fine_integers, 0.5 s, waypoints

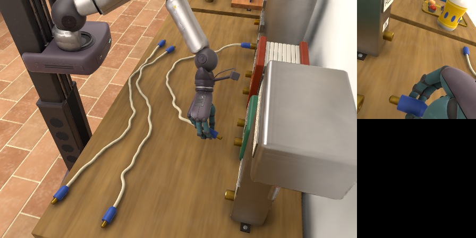R 581 -265 82, 28 -12 -95, -36 -93 2, 18, tips 15 31 123, 23 66 125, 6 63 124, -10 43 56, -22 42 51. Base. Camera 544 -916 803, -7 70 -71, 99 10 0
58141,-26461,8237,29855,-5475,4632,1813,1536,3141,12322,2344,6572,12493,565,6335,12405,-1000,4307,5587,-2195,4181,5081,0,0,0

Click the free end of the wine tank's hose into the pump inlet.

61345,-26785,6302,30654,-2265,4907,289,1743,5296,11619,2211,5172,12093,588,5427,12117,-1012,4331,5576,-2158,4182,5072,-1,-13,1
